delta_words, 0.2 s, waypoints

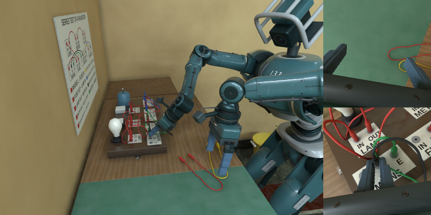R -69 529 990, -68 70 21, 30 1 95, 11. L 136 421 615, -19 98 -1, -10 0 100, 110. Base. Camera 595, -2 38 92, 100 5 0

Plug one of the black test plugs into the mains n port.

R right 1 down 8 tipaway 0 close 11 L right 0 B500500500
